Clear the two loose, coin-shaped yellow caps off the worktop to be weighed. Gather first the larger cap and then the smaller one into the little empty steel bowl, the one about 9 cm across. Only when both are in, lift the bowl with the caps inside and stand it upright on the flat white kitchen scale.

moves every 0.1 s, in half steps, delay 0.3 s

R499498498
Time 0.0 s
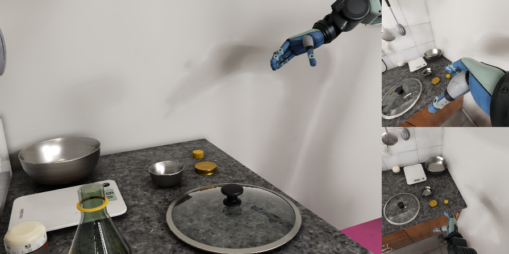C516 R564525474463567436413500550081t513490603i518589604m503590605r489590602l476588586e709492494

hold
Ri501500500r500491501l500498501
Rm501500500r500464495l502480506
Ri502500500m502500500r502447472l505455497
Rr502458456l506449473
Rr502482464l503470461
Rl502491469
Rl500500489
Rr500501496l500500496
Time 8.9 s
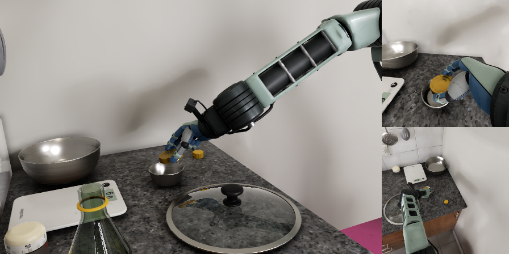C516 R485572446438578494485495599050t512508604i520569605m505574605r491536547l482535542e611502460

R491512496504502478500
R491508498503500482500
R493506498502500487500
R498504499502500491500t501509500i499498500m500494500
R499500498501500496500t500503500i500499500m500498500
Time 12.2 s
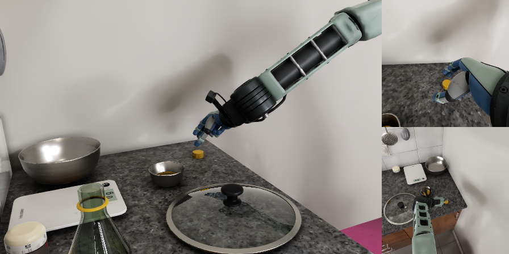C516 R503573476434575509506492600050t513510605i520571605m505573605r492534555l482533549e623494467

R500524515t500499500
R497514505
R498506501
R499504498
hold
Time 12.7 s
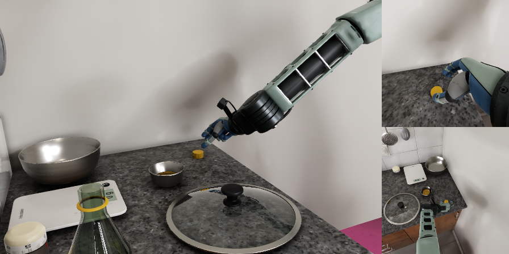C516 R507578485428568514512493599051t513508605i520571605m505571605r492534555l482533550e625493468

hold
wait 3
R499498498
hold
hold
hold
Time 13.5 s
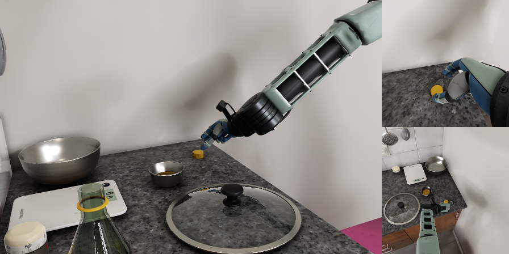C516 R507579485428568514512493599051t513508605i520571605m505571605r492534555l482533550e624494468

R498504499t500502500i500498500m500498500
R492514500t500507500i500496500m500496500r500500498l500500498
R485524500t500501500i500499500m500499500r500500501l501500500
R484528501t500505500i500497500m500497500r500500499
R485526500t500499500i500499500m500499500r500500501l500500501
R490518501t500504500i500498500m500498500
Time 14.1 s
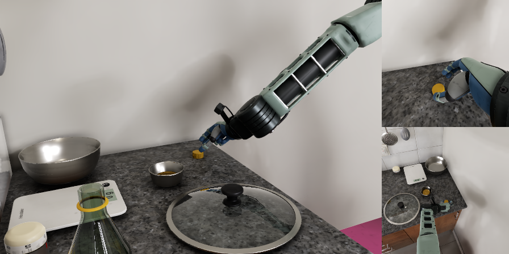C516 R505582485428568514512493599045t513511605i520568605m505569605r492534554l482533549e622495468

R496508499t500499500i501500500
Ri501500500
Ri500501500
Rt500509500i499492500m500492500
Rt500512500i499488500m500488500
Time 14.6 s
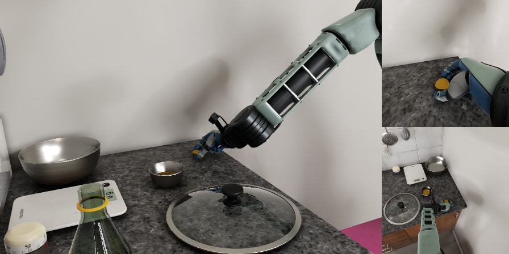C516 R502587486428568514512493599042t513512605i520567605m505567605r492534555l482533550e616498467

Rt500512500i500488500m500488500
Rt500503499i500499499m500498499
Rt501508498i500499499m499499499r500500498l501500499
Rt501511497i499497499m499498498l501500498
Rt501508498i499497499r500500497
Rt500508498i499496499m500496499l501500498
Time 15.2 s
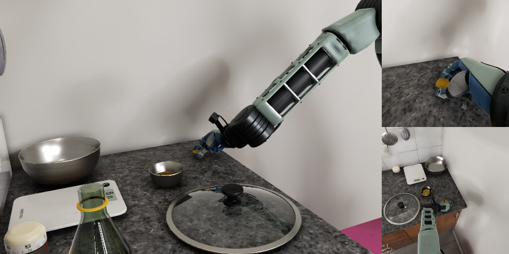C516 R502587486428568514512493599027t512519605i520558606m506559606r492534555l482533550e616498467

Rt500506498r500500498l501500498
Rm500497499r500500498
Rr500500498l500500498
R501494498r500500498l500500498
R501484498e509496493
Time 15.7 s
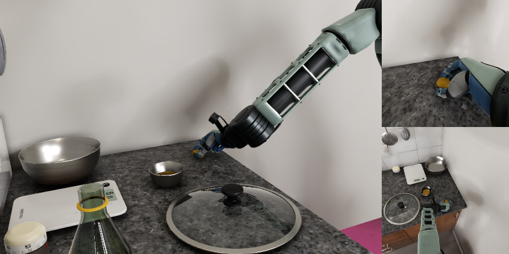C516 R502587486428568514512493599027t513521604i520560605m506560605r492534552l483533547e616498467

R500468494r500501498l500501499
R497454490499498502500
R494444479498498501500
R487440460499496498500
R479450440499492498500m500496499r500501499l500501499
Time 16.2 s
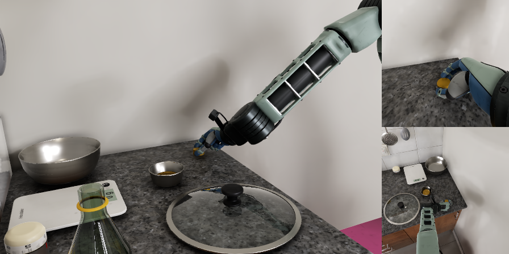C516 R502584485428568514512493599026t513521604i520559605m505560605r492534549l482533545e618497467

R472468425500488500500
R469484413499486498500
R468492409499486498500
R470496415499486498500
R474498424499488498500
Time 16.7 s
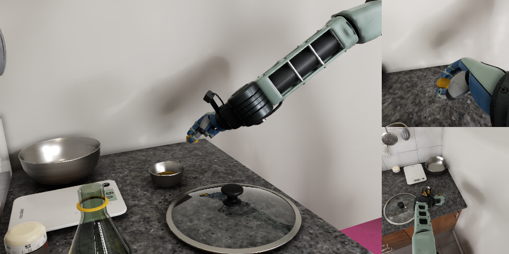C516 R497571472428568509506494600026t513521604i520559605m505560605r492535548l482534544e620496465

R478496438499490498500
R484498451499492498500
R491498467498494501500
R494498479
R497496488500498500500
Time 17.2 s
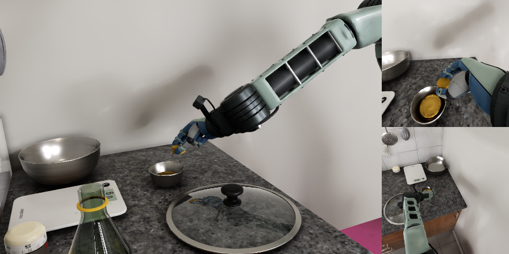C516 R488570450429570500494494600026t513521604i520559605m505560605r492535548l482535543e614500460

R500498494
R501498496
hold
hold
hold
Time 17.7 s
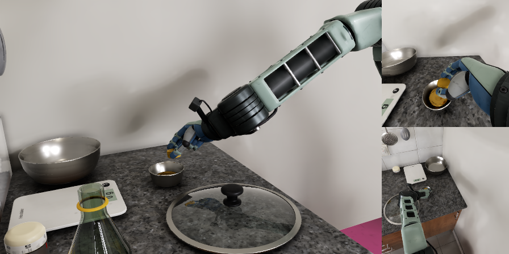C516 R486570445429571497491495599026t513521604i520559605m505560605r492535548l482535543e612501459

hold
hold
R502496501
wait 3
R499504498501500498500
R495510497500500492500
R491518496501500487500e481512493
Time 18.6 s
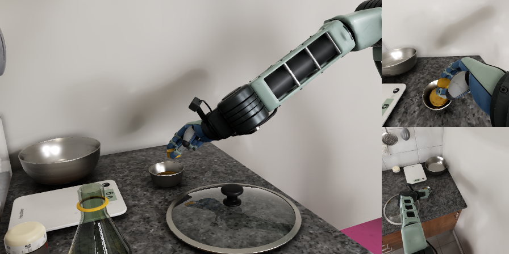C516 R486570445429571497491495599026t513521604i520559605m505560605r492535548l482535543e612501459

R489524497502500485500
R486528496503500482500t499506499r499501499
R486524496503502480500
R488520495502500485500
R493512498500500492500t500505499i500498499m500497499
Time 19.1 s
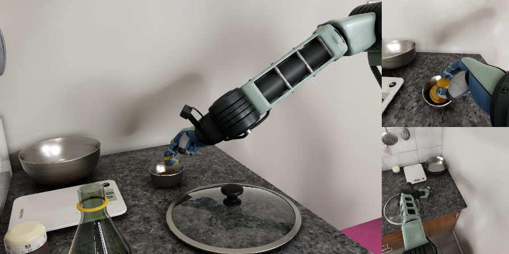C516 R484575444437578498490495599026t513521604i520559605m505560605r492535548l482535543e608504458

R498506499499500496500t500502500i500499500m500499500
Rt500499500i500501500m500501500
Rt500498500i500503500m500502500
Rt501498500m500502500
Rm500502500
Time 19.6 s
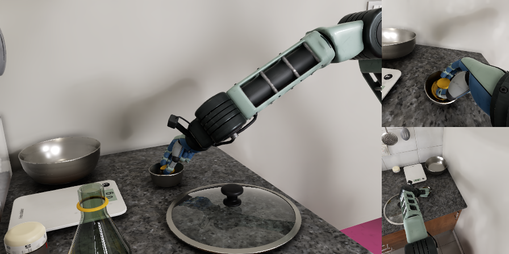C516 R482580444445584499490495599027t512520604i520559605m505560605r491536547l482535543e602508458

Rt501498500m500501500r500500501l500499502
Ri500501500r500500503l500499503
hold
Rt500499500r500500503l500500502
Rr500498503l500500502
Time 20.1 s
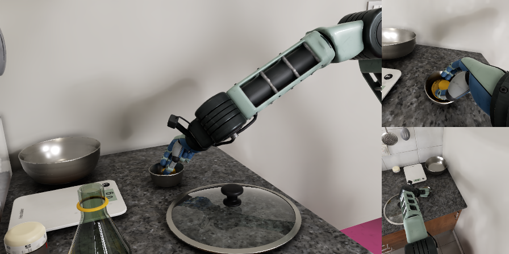C516 R482580444445584499490495599032t512517604i520562605m505563605r491536548l482534544e602508458

R504496499r500498503
R504488499r500499503
R506478500i500501500r500500503l501499503
R509476510495502504500t500504500i500499501m500498500r500500501l501499502
R509478518485502506500t500503500i500498500m500497500r500500501
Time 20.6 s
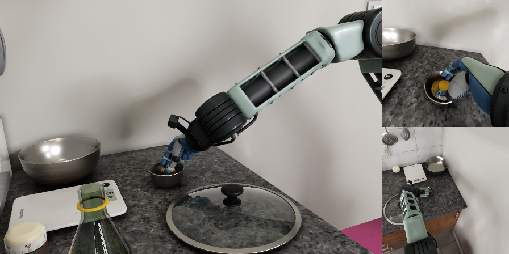C516 R482580444445584499490495599034t512516604i520562605m505563605r491534553l481534548e602508458

R509488524478504510500t500503500i500499500m500499500
R509496531475504513500t501507499i500497499m500497499r500500498l500500499
R508500535471504515500t500499500i500501500m500500501r500500501l500500501
R507500538471504515500t500503500i500498500m500498500r501500500l501500500
R507502533473504514500t499500501i500499501m500498501r500500501l500500501
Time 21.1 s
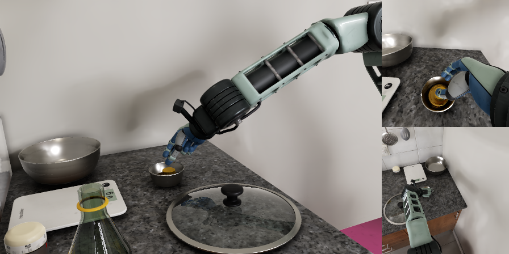C516 R483575448440579490493507599029t513520604i520561605m505561605r491534555l482533550e606504462

R508500527476504511500t500503501i500497501m500495500
R507500523480502510500i500496500
R504500515486502508500t500500499m500499500
R503500512491502505500t500505498i500497499m500497499l501500499
R502498506494500502500t500501500i500497500m500499500l501500500
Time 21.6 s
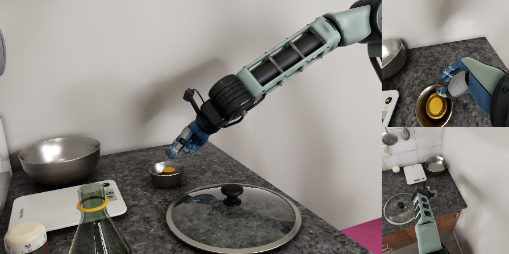C516 R484576456430567474494530595022t513523605i520559606m505556605r492534555l482533550e612500469

R502498501496500501500t500502500i500499500m500498499
R502498501t500506499i500498500m500497499r500500498l500501499
Rt501511497i499496499m500495498l500500498
Rt500497501i500500501m500501501r500500501l500500501
Ri500501501l500500501
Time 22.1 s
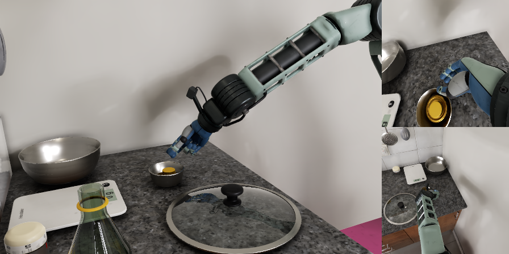C516 R485576458428562470493537593016t513526604i520554605m505554605r491534555l482533550e614498472

Rr500500501l500500501
R501498498
R498504494t500499500
R495512491
R492522488
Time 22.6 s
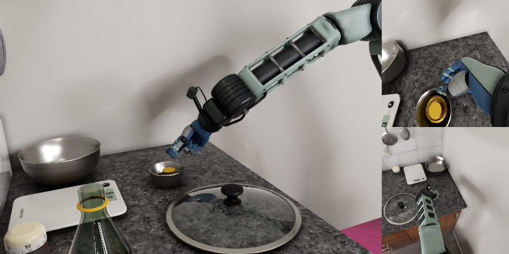C516 R485576458428562470494537593016t513525605i520554606m505554605r491534556l482533550e615498472

R489526484
R492522486e483512484
R495516489
R498506494
hold
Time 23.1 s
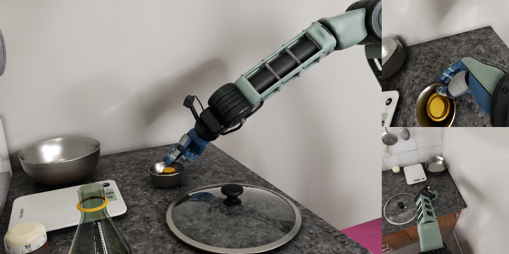C516 R482581455428562470493537593017t513524605i520554606m505554605r491534555l482533550e611501470

hold
R502498499t500505500i500494500m500495500
hold
Rt500505500i500493500m500495500
Rt500505500i500493500m500495500
Rt500505500i500494499m500495500
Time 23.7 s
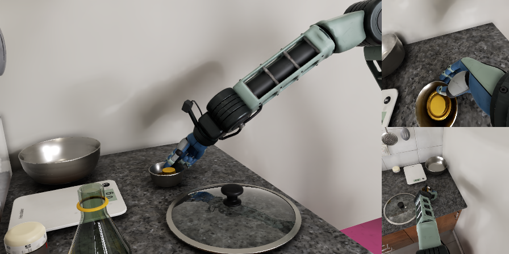C516 R482583455428562470494537593012t513527605i520551606m505551605r491534555l482533550e609502469

Rt500505500i500495499m500494500
Rt500504499i500496499m500498499
Rt501512495i498493497m499496497r500500499l500500499
Rt502519492i497490496m499493495r500500497l501500498
Rt502521490i497489495m499491495
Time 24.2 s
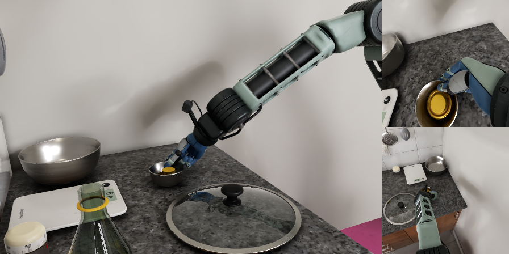C516 R482583455428562470494537593000t513531605i520544606m506545606r491534555l482533550e609502469

Rt503521491r500500498l501500498
R501490498r500500498l501500498
R501480496r500500498
R497466488m500490495r500500498l500500498
R491452482
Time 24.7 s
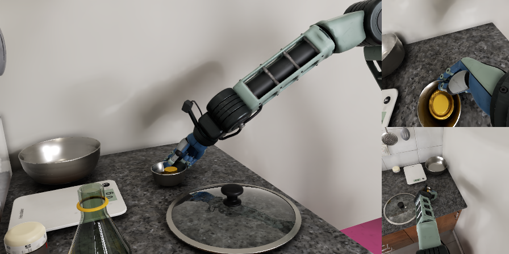C516 R482583455428562470494537593000t512533604i522541605m505544605r492534552l483533547e609502469

R475446472t504521491r500500498l500500498
R456452463500498500500
R439468453500496500500
R426486451r500501498l500501499
R421498448501496502500e429558470
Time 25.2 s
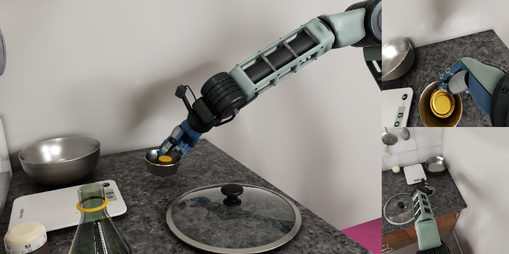C516 R477572450428562470493537593000t512533604i522541605m507545605r492533550l482533545e609502469

R419500450501496502500e429564468
R419498450501496502500t505521490i495491496m497489494r500501499l500501499e427574469
R419500450500496500500e424584468
R421504450498494501500e427594463
R425510455499496502500
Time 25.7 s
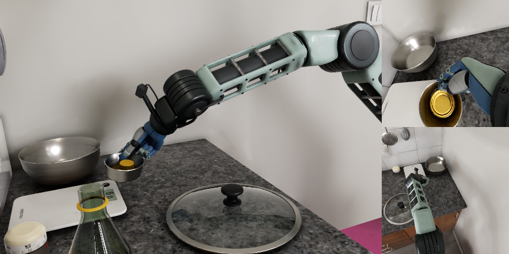C516 R456570436429563468490537593000t512533604i522541605m507545605r492534548l482534543e592516463

R440518465501498502500t505520491i496489495r499501500
R460528478501498502500
R476528490
R488520495m499492495
R495510497
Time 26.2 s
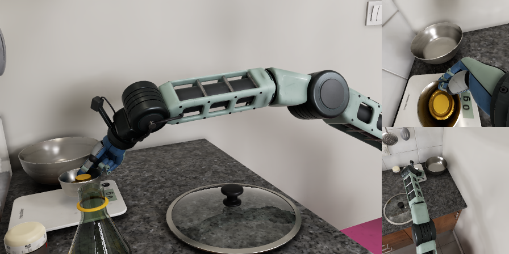C516 R436574425430563465487537592000t513533604i517543606m506544605r491535547l482535543e572542453

R499506498
hold
Rt502520491m499493496
hold
hold
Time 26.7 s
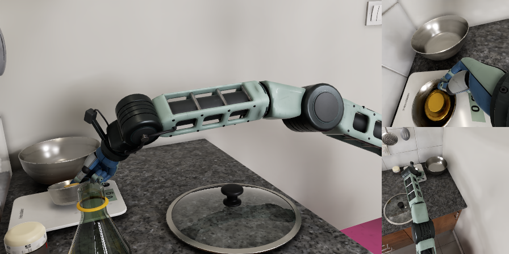C516 R433579424430562465486537592000t514533604i515543606m506542604r491536547l482535543e569549451

R502498499
R502500499t501516494m499495497
Rt500505498i501496498m499498499
Rt500499500i500501500m500501500
R502500499t500498500i499502500m500502500
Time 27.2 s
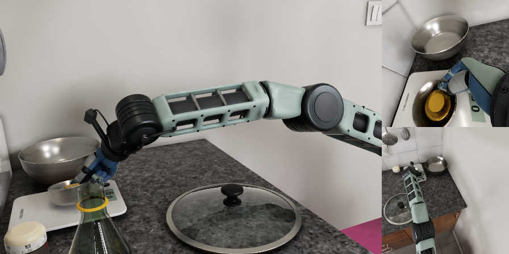C516 R433579424430562465486537592000t514533604i515543606m506543604r491536547l482535543e569549451

Rt500498500i499503500m501503500
Rt500497500i498504500m501504500
Rt500490500i500514501m500510501r500500503l500500502
Rt499489500i501511501m500510501r500499503l500499502
Rt499495500i503508500r500498506l501498505
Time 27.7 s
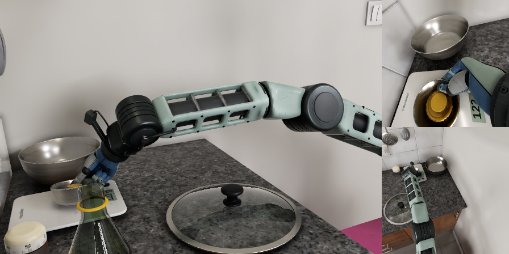C516 R433580424430562465486537592003t514529605i515545605m506545604r491536547l482535543e569549451

Rt499500500i504503500m500502500l500499503
R504494501t500502500r500500503
R507488504m499500500r500500502l500500501
R509478508l501500501
R514466513l501500501
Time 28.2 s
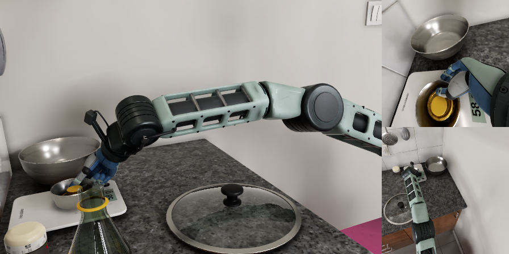C516 R433580424430562465486537592022t512521605i518556606m506556605r491534553l482533547e569549451

R521454517t500497500i501503500m500503500r500500501l500500501
R538444516504500501500l500500501
R555444511507500502500t500497500i500503500m500503500l500500501
R572440504509500502500t500495500i500506500m500506500
R582442502513500501500t500497500i500503500m500503500l501500501
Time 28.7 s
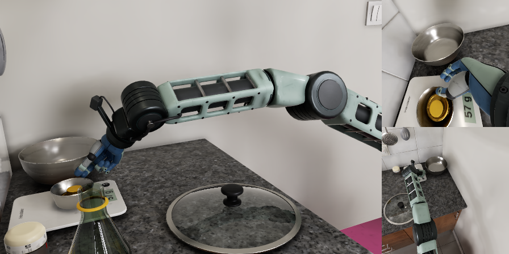C516 R436572427430562465486537592024t513521605i520558606m505558605r491534555l482533549e572543454

R583444499513500501500t500492500i500508500m500508500e573418500
R577448499511500501500t500497500i500502500m500503500
R565454500511500501500t500493500i500507500m500507500
R552462502509500502500t500497500i500502500m500502500
R539474499506500500500t500494500i500505499m500505500
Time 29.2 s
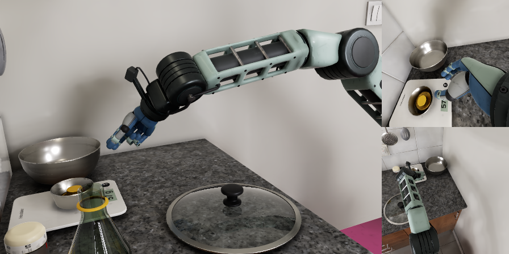C516 R456557428429564471486527595039t512514605i520565606m505565605r491534556l482533550e589519457

R527482499
R512490499
hold
R502498499
hold
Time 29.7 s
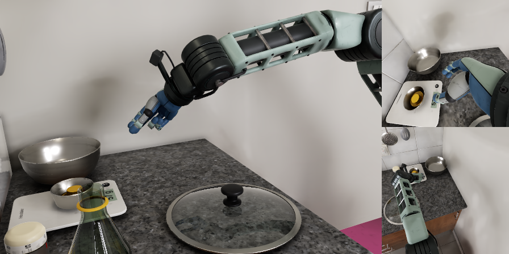C516 R467550429429565475486521597052t512507605i520571605m505571605r491534556l482533550e600509458

hold
hold
hold
hold
hold
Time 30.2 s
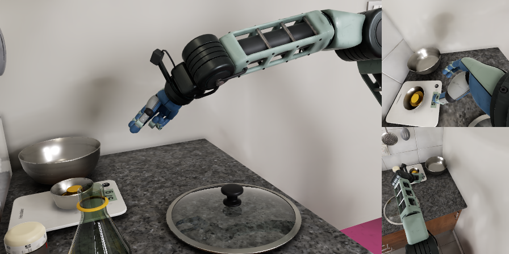C516 R467550429429565475486521597053t512507605i520571605m505572605r491534556l482533550e601509458

hold
hold
hold
hold
hold
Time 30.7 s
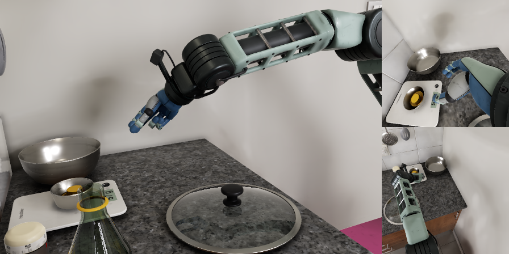C516 R467550429429565475486521597053t512507605i520571605m505572605r491534556l482533550e601509458

done
